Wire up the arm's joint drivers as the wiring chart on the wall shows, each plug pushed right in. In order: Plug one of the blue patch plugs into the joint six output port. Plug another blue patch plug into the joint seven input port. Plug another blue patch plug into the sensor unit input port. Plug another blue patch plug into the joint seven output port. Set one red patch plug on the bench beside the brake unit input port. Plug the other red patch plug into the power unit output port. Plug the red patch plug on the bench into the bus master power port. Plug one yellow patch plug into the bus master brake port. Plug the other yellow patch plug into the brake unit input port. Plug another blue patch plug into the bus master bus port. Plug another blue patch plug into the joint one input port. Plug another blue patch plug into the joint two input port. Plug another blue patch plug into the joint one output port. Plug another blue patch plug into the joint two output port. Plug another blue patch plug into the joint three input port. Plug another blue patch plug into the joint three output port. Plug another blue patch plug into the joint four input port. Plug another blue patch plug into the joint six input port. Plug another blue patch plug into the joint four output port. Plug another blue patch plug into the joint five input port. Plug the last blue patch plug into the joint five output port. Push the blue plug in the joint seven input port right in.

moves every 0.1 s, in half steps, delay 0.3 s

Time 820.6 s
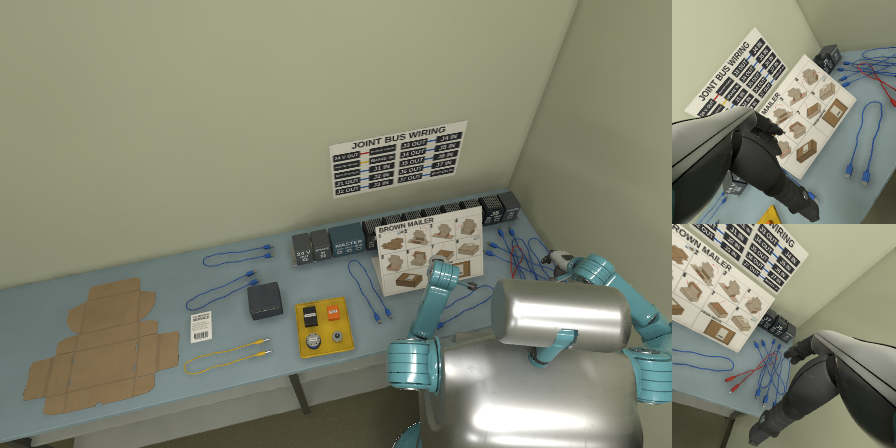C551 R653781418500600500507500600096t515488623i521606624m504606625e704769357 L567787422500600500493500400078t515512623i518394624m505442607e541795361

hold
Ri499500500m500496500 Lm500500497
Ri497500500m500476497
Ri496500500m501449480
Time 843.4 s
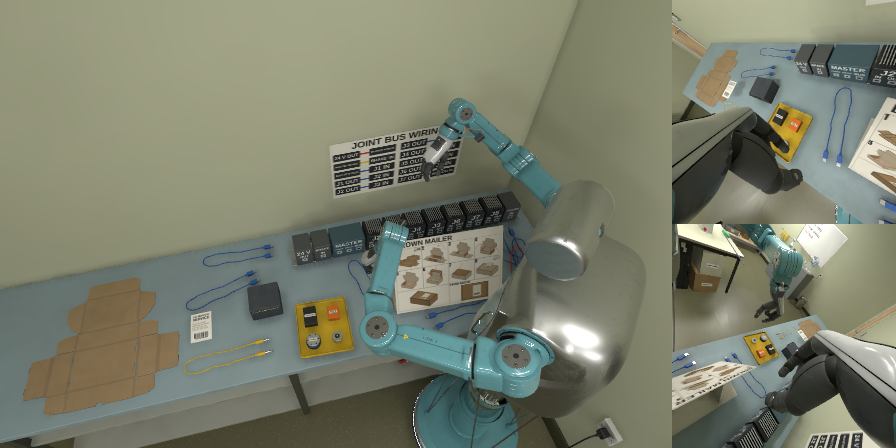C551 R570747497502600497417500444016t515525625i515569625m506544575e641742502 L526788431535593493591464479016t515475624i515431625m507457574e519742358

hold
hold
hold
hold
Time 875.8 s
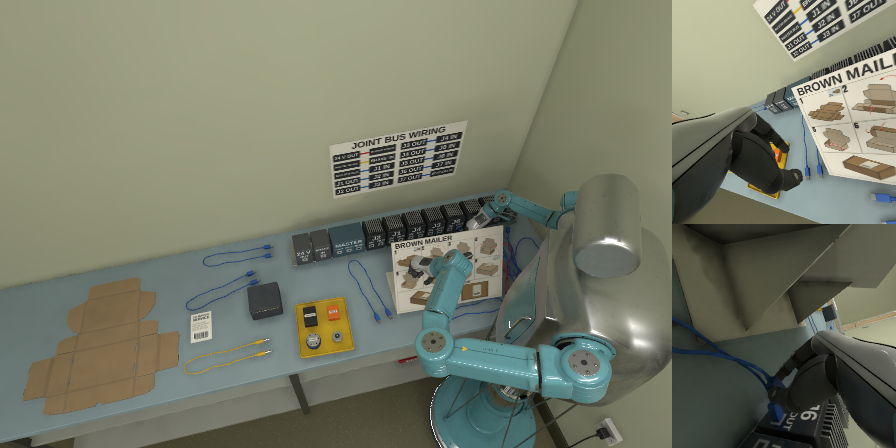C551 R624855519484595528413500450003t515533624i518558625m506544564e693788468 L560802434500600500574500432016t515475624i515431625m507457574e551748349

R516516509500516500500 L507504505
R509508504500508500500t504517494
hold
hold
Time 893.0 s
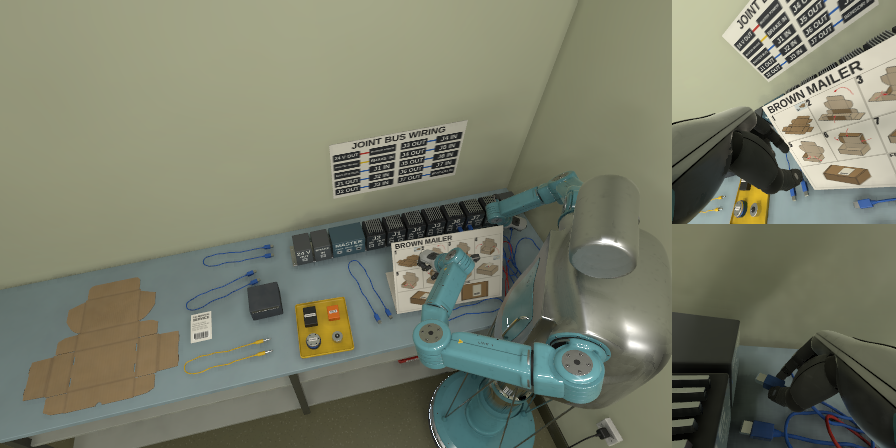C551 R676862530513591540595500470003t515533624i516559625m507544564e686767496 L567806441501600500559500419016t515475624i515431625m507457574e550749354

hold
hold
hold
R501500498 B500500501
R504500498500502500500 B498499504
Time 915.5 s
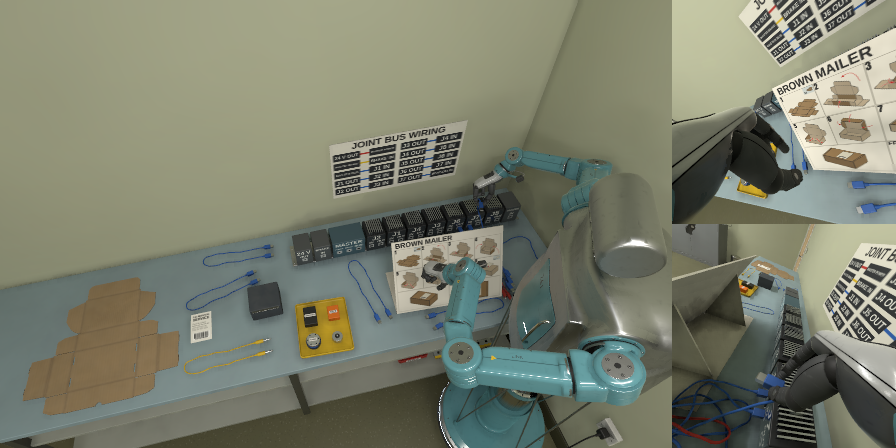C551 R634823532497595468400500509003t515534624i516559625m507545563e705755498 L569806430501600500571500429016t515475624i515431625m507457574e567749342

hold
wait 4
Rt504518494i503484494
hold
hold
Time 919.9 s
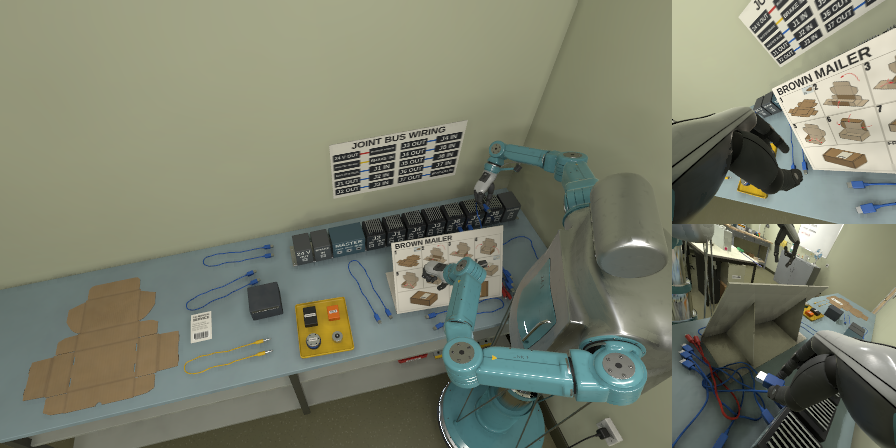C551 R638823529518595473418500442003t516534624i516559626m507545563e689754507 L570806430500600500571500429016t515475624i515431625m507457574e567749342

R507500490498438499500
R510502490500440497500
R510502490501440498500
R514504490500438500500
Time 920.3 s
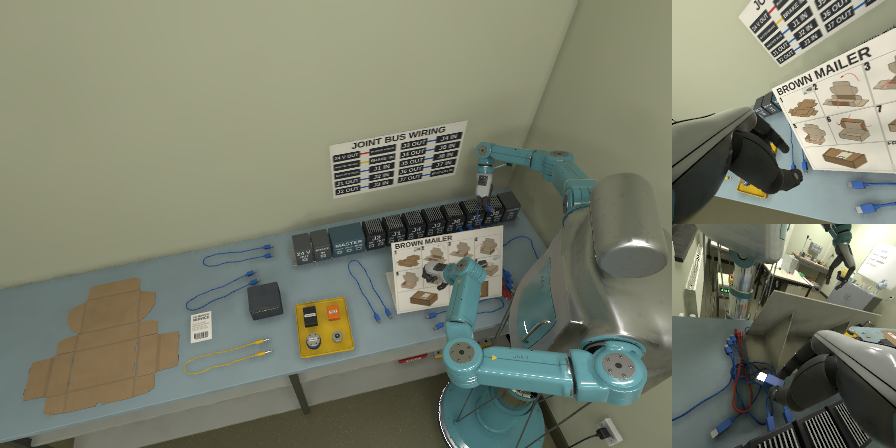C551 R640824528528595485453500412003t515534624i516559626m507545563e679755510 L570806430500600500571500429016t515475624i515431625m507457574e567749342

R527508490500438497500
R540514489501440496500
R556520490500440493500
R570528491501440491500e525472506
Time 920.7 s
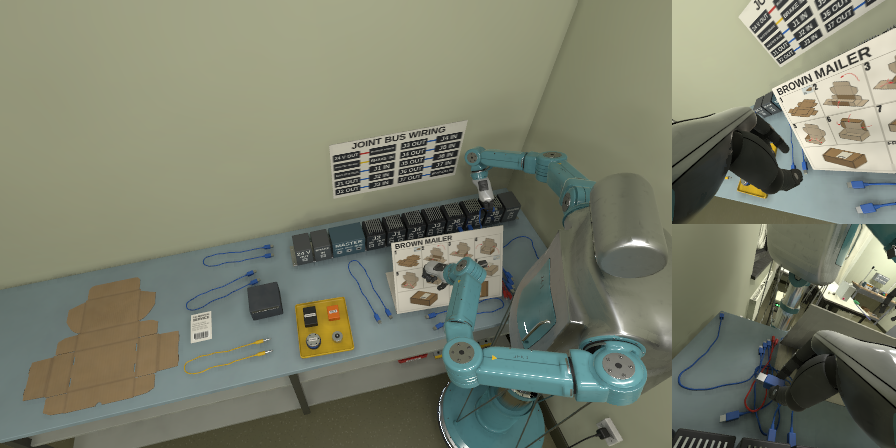C551 R643825526533595499497500400003t515534624i516559626m507545563e674756510 L570806430500600500571500429016t515475624i515431625m507457574e567749342

R580530491504442491500
R583532490505442489500
R577536491504440491500
R569540495505440493500
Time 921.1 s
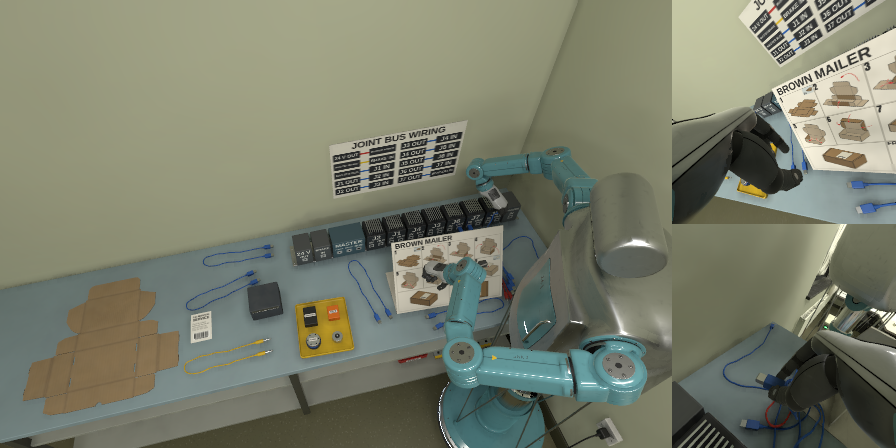C551 R656830525535592516541500409003t515534624i516559626m507545563e678752511 L570806430501600500571500429016t515475624i515431625m507457574e567749342

R560546498504440498500
R550550501501440498500
R542552503501440498500
R538554505500440500500
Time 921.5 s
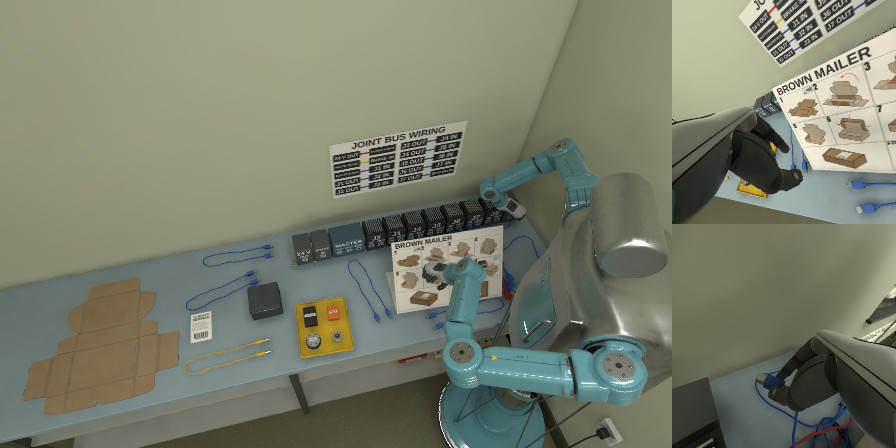C551 R672838525529589534577500436003t515534624i516559626m507545563e683745512 L570806430501600500571500429016t515475624i515431625m507457574e567749342

R537554507500438500500
R537554507502440501500
R533550506502446501500
R528542505500454500500
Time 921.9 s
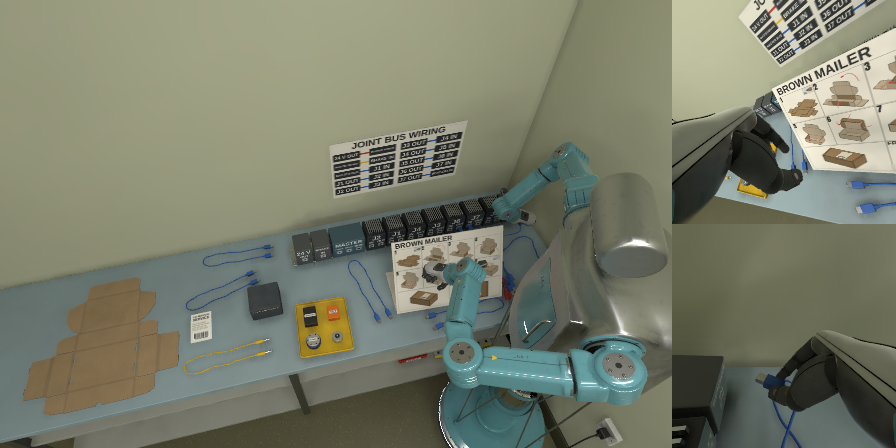C551 R680849526511589543597499476003t515534624i516559626m507545563e686748510 L570806430501600500571500429016t515475624i515431625m507457574e567749342

R521528505500466500500
R515518503502478501500
hold
R503502500500498500500
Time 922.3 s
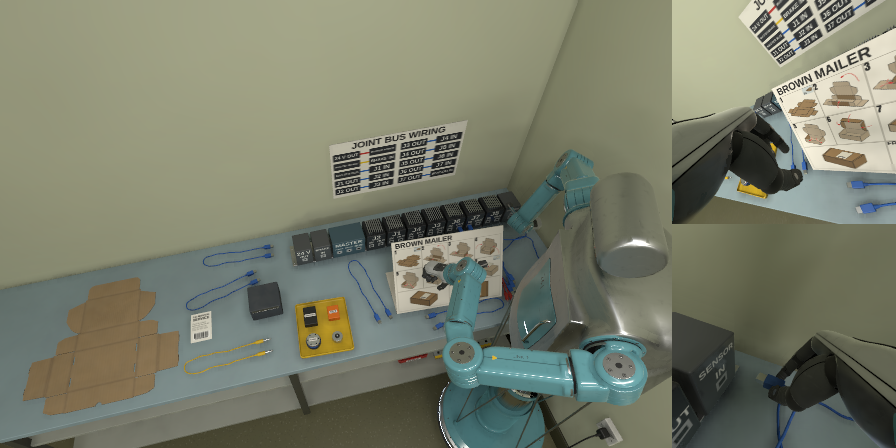C551 R686859527494589544599500514003t515534624i516559626m507545563e690753507 L570806430501600500571500429016t515475624i515431625m507457574e567749342

R500500500
hold
R497500500
R494500505
R489500509501500498500
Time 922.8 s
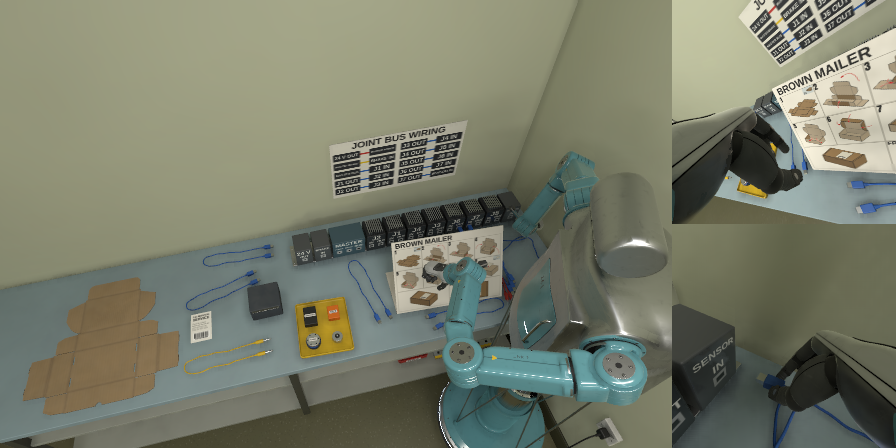C551 R688861528491589544598500521003t515534624i516559626m507545563e691754506 L570806430501600500571500429016t515475624i515431625m507457574e567749342

R480502518502500497500
R474502526502502494500
R472502529502502494500
R476502527t502516494i503482493
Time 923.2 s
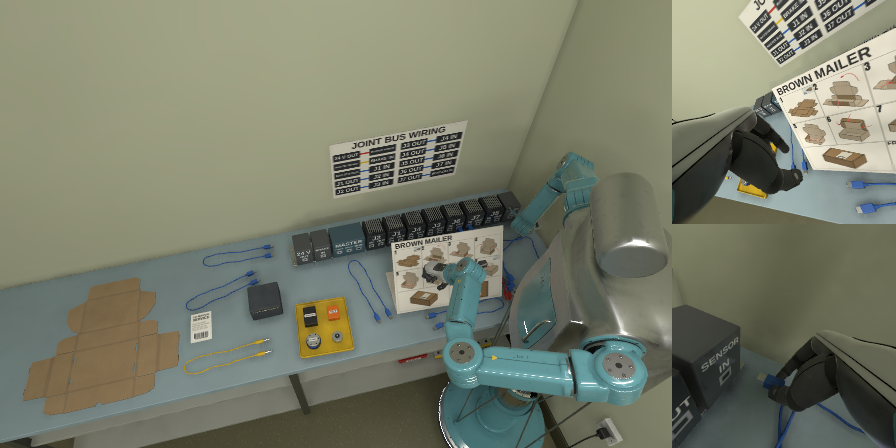C551 R686861529492589545598499520003t515534624i516559626m507545563e691755506 L570806430500600500571500429016t515475624i515431625m507457574e567749342

R485500518501500498500
R492500511501500498500
hold
hold
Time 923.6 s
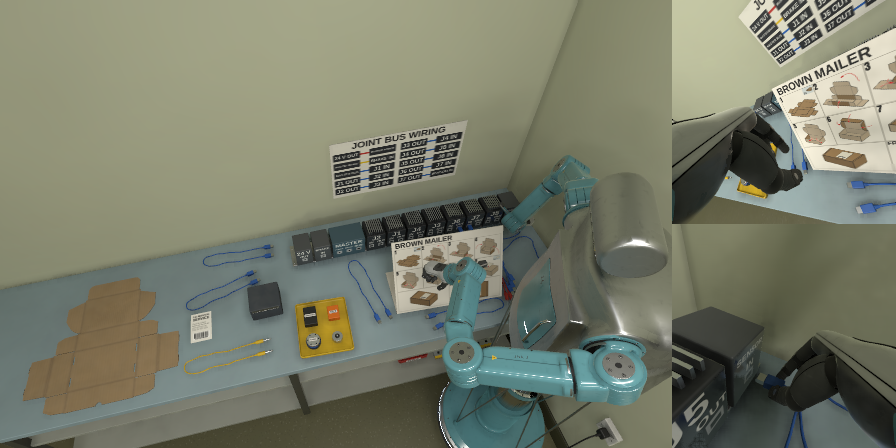C551 R681861535495589546598496519003t515534624i516559626m507545563e689758505 L570806430501600500571500429016t515475624i515431625m507457574e567749342

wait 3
R502498501
R500498503
R500500503
R499500504501500498500
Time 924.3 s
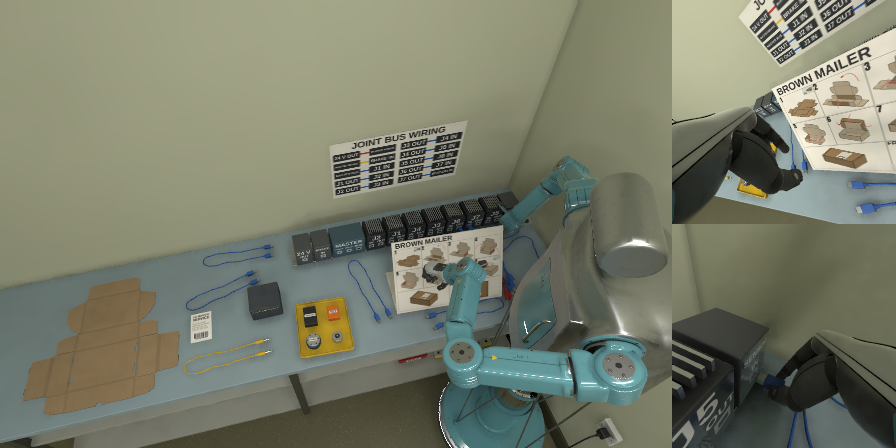C551 R680861536495589546598495519003t515534624i516559626m507545563e688759505 L570806430501600500571500429016t515475624i515431625m507457574e567749342

R500500507
R499500509
R497500508
R497500508
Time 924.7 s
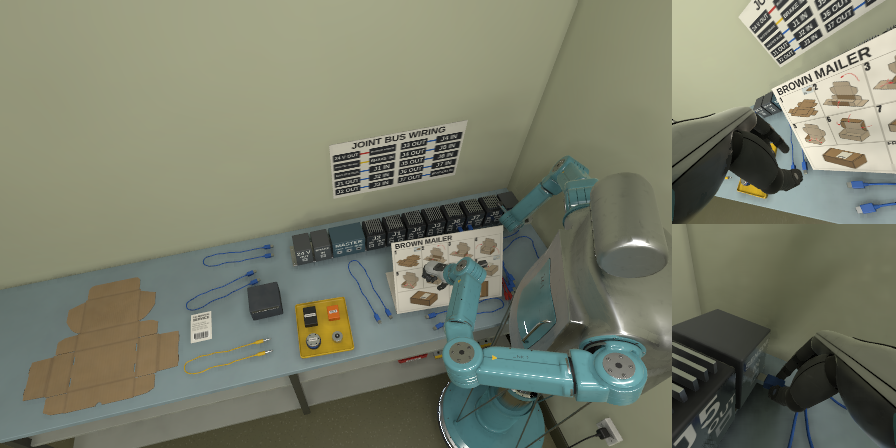C551 R680861537496589546598494519003t515534624i516559626m507545563e688759505 L570806430501600500571500429016t515475624i515431625m507457574e567749342

R497500508502500501500
R497498508
R495498507
hold
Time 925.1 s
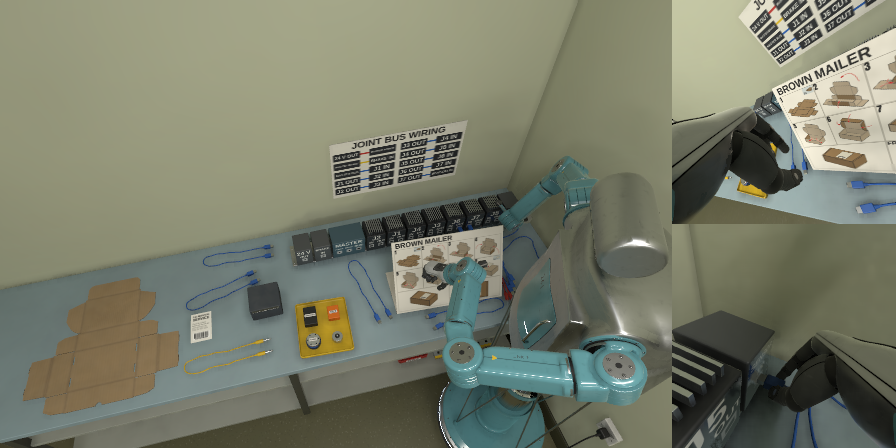C551 R680861538496589546598494519003t515534624i516559626m507545563e688759505 L570806430501600500571500429016t515475624i515431625m507457574e567749342

hold
hold
R498500506t505526489i506472486m500500501
Rt506537480i508462477
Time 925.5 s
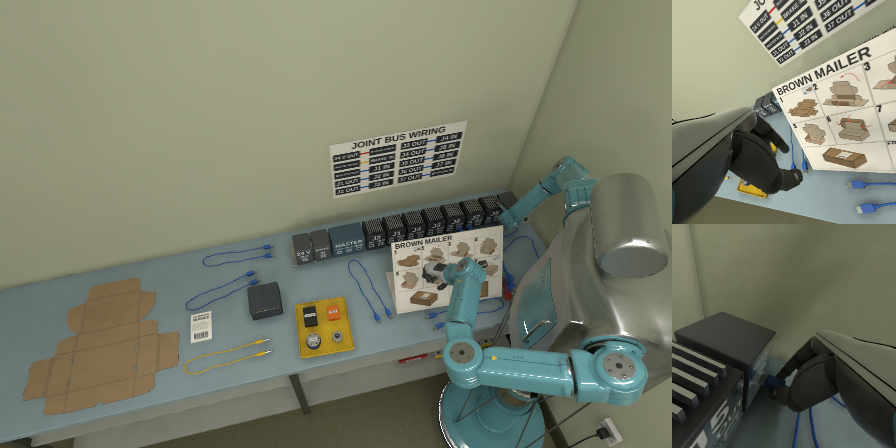C551 R680861538496588547598494519003t515534624i516559626m507545563e688759505 L570806430500600500571500429016t515475624i515431625m507457574e567749342

R497502508t507538480i509461476
R495502511t507539479i509461476m500500499
R492500514502498501500
R491500516t506538479
R488500521
R487498522
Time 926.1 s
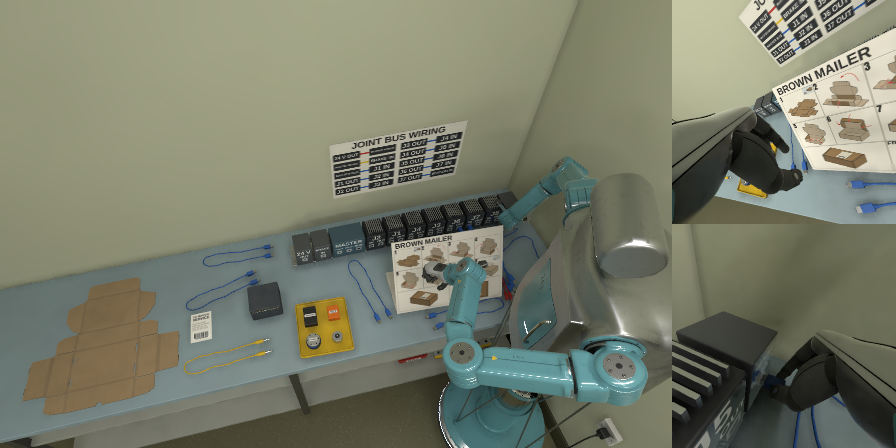C551 R679861539496588547598494519002t515535624i516559625m507545563e687759505 L570806430500600500571500429016t515475624i515431625m507457574e567749342

R485498524
R486498527503498502500
R486498527
R487500522
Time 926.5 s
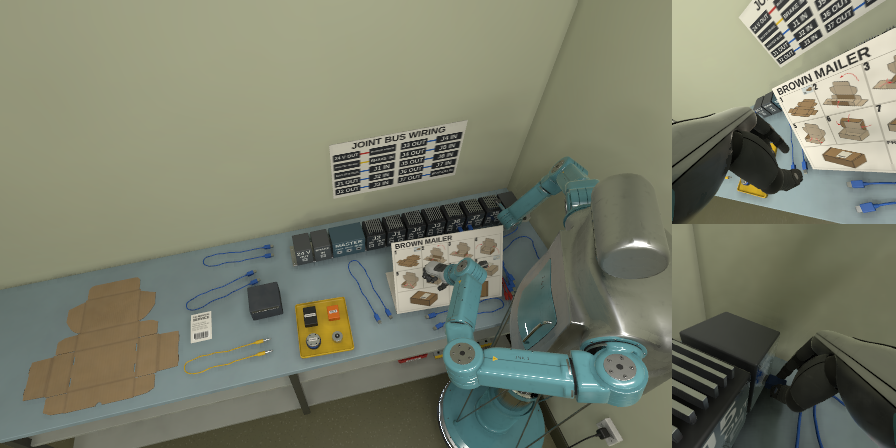C551 R679861540496589546598494519001t514536623i516560626m507545563e687759505 L570805430500600500571500429016t515475624i515431625m507457574e567749342

R494500513t508536480
R500502503502498501500
R500502503500498500500
hold
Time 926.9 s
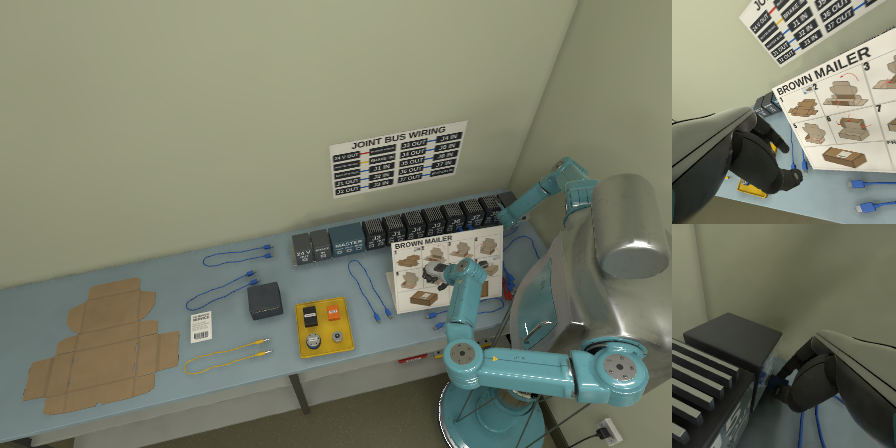C551 R679861541496588547598495519001t512537622i515561626m507545563e687759505 L570805430500600500571500429016t515475624i515431625m507457574e567749342

hold
Rt506528487i506467484
Rt502510497i502488497
Rt500499500i500501500
Ri499501500
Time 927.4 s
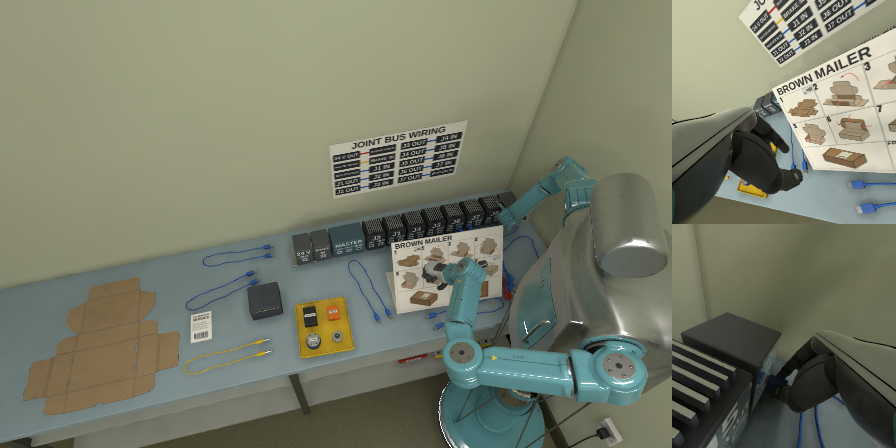C551 R679861540496588547598495519001t512537622i515561626m507545563e687759505 L570806430500600500571500429016t515475624i515431625m507457574e567749342

Rt500498499i499501499
Rt501498500i500501500
Rt501496500i500503499
hold
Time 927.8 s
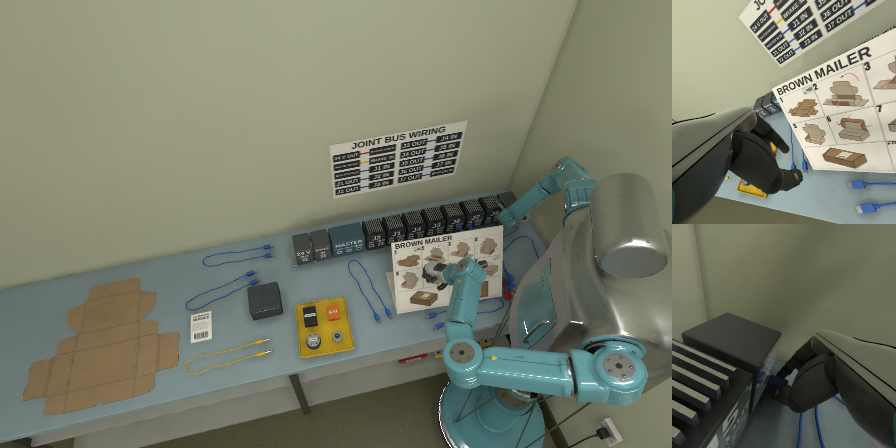C551 R679861541496588547598495519004t511535623i515563626m507545563e687759505 L570806430500600500571500429016t515475624i515431625m507457574e567749342

R501500498t500498500
R504500498499500502500t501498501i500499500m500499505
R505498496497500505500t502498501i500499500m500498507
R505498493497500508500m499498508
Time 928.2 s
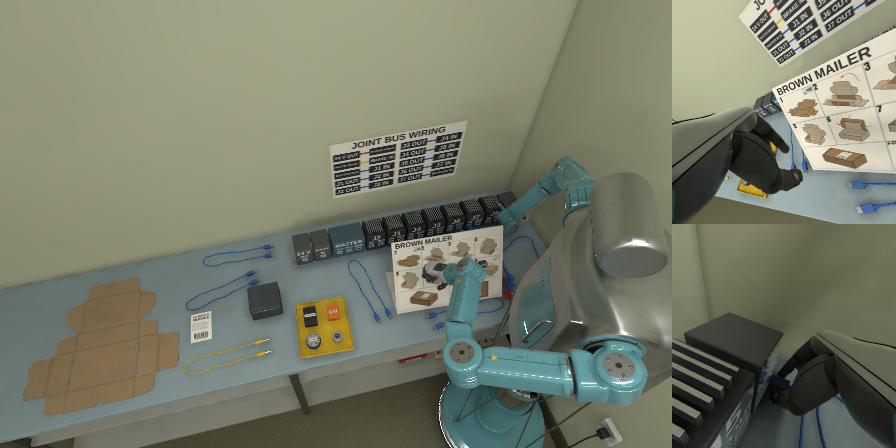C551 R679861541495588547598495520008t512532623i515566625m507545563e687759505 L570806430501600500571500429016t515475624i515431625m507457574e567749342

R505498493498498506500t502499501i500499500m500498504
R503500495498498503500m500500502
R500500500m500500502
hold
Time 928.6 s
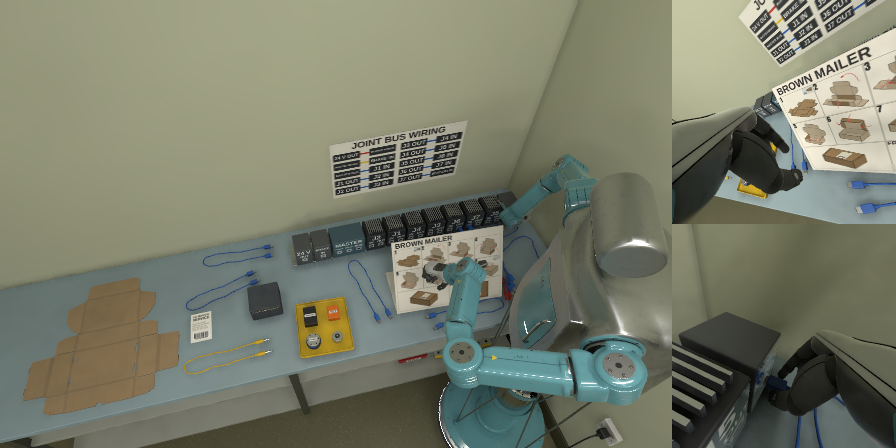C551 R679861540492589545598498520009t514530623i515565625m507543569e688757506 L570806430501600500571500429016t515475624i515431625m507457574e567749342

Rm499500502
Rt500502500i500497500m500501503
Rt500504500i500495500
Ri500495500
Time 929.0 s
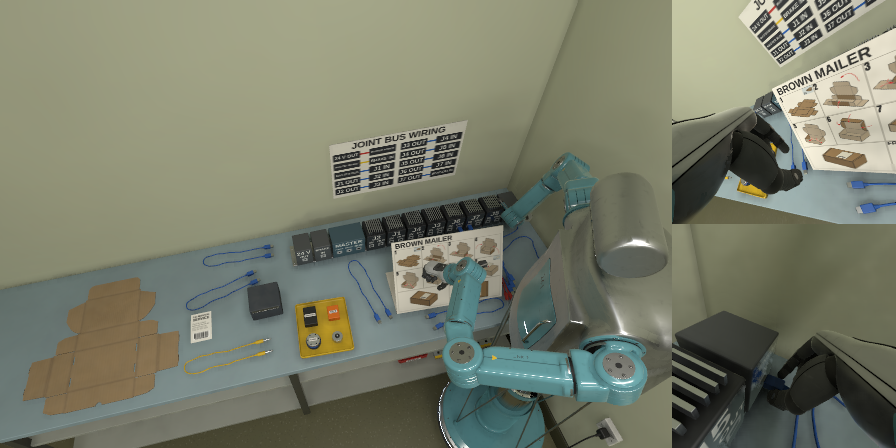C551 R680861540491589544598500521009t515529624i515565625m507542572e688756506 L570806430501600500571500429016t515475624i515431625m507457574e567749342

Rt501504500i501494500
Rt500504500i500499500
Rt501505499i501493498m500500499
R500500500t501512496i502487495m500500497
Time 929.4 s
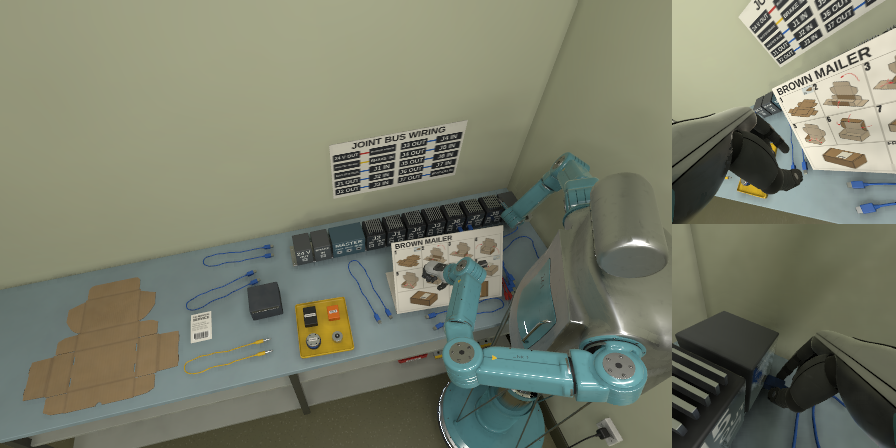C551 R680861540491589544598500521005t515532624i515561626m507543574e688756506 L570806430501600500571500429016t515475624i515431625m507457574e567749342

Rt502517493i503481492
Ri503482493m500500497
R499500502t502518494m500500497
R498500503m500500497
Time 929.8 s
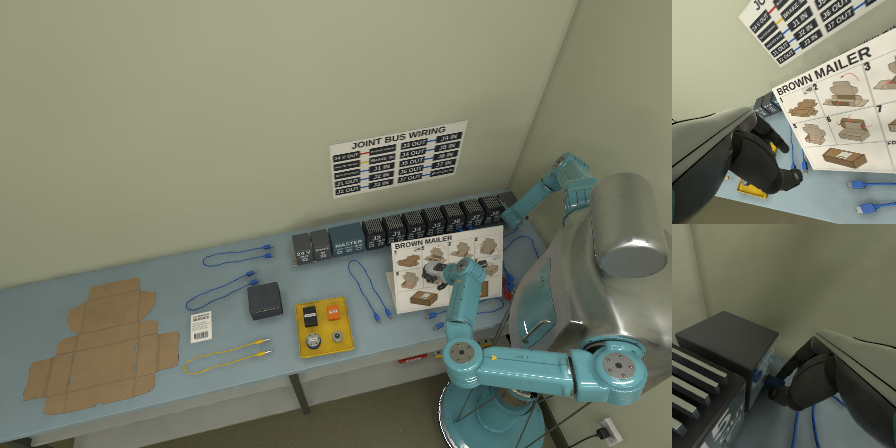C551 R680861540491589544598500521003t515534624i516560625m507543573e688756506 L570806430501600500571500429016t515475624i515431625m507457574e567749342

R495500507502502501500m500500497
R495500507
R495500507502500501500i503482493m500500497
hold
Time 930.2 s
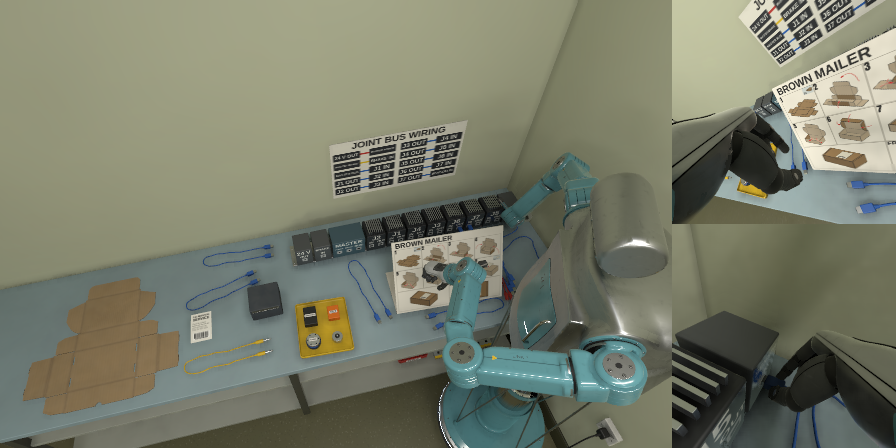C551 R680861540491589544598500520002t515534624i516559625m507543569e688756506 L570806430500600500571500429016t515475624i515431625m507457574e567749342

hold
Rm500500497
R495500504
R493500503
R494500501m500501498
hold
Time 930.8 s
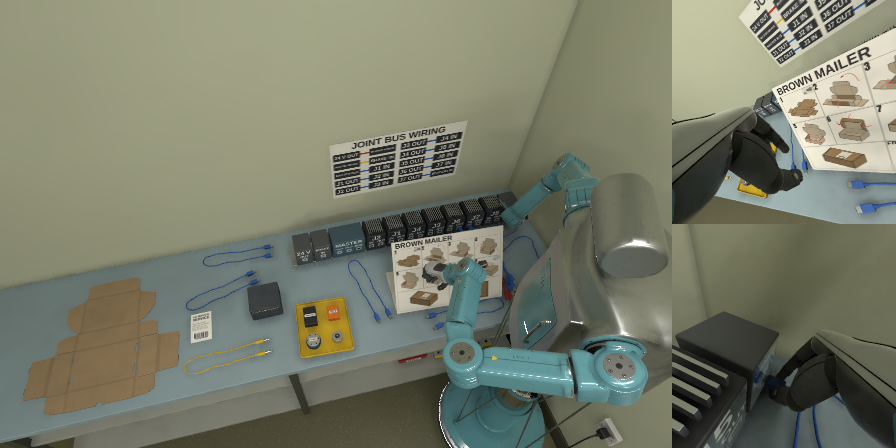C551 R679861540491589545598500520002t514534624i516559625m507544566e688756506 L570806430500600500571500429016t515475624i515431625m507457574e567749342

hold
Rt503521492i504477491
R495500504t505533484i507466482m500500501
R493500507t506538479i508461476
R491500513t505538479i506459475
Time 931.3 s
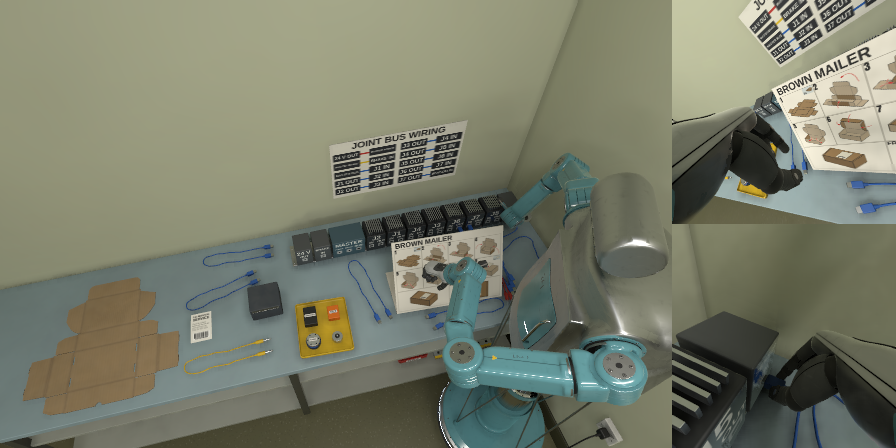C551 R679861540491589545598500520002t515535624i516560625m507545563e688756506 L570806430500600500571500429016t515475624i515431625m507457574e567749342

R490500515i508460475
R487500518502498501500m500501499
R487500522503498502500i509460476
R485500524
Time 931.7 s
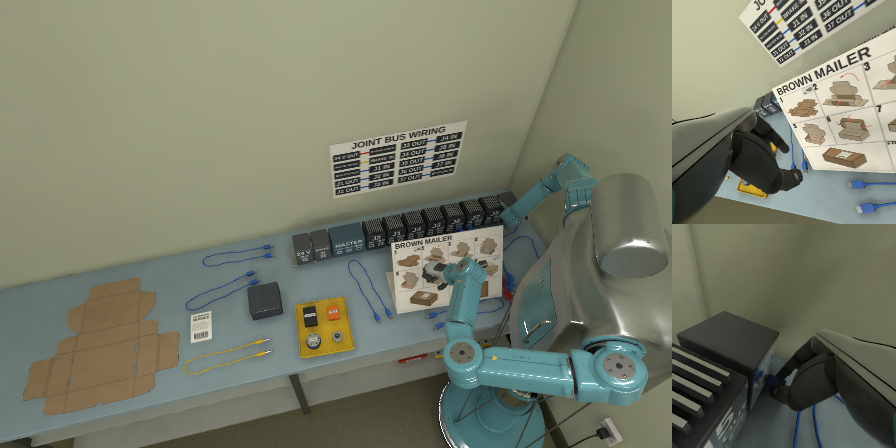C551 R679861540491589545598500519001t514536623i516560625m507545563e688757506 L570805430500600500571500429016t515475624i515431625m507457574e567749342

R485500524
R488500521
R495502507
R500502500500498500500
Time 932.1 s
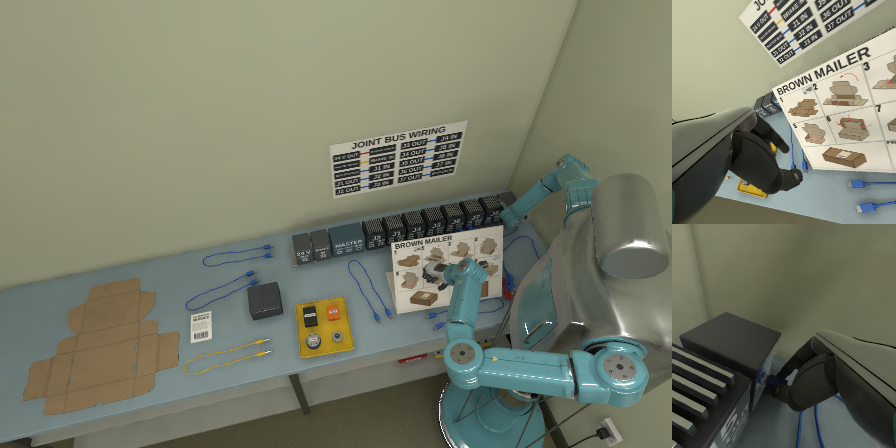C551 R679861541491589545598500519001t512537623i515561626m507545563e688757506 L570805430500600500571500429016t515475624i515431625m507457574e567749342

R501502498
hold
hold
hold
